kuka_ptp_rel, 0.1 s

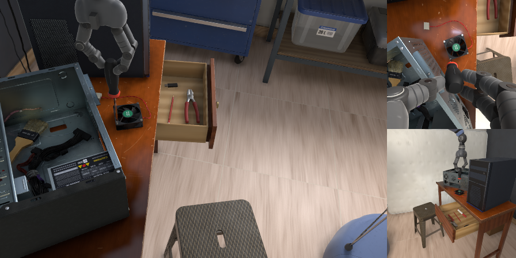R joints 124 54 -148 62 -73 32 -46, 785 -802 926, -2 3 -100, -75 67 3, 22, tips 0 -20 174, 15 24 177, -15 25 177. Torso joints 600. Camera 1034 -144 1470, -42 -51 -75, -82 56 8

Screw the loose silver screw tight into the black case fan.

PTP_REL {A1 -0.10, A2 -0.13, A3 -0.02, A4 -0.08, A5 -0.03, A6 0.04, A7 -10.12}
GRIP(7.0)
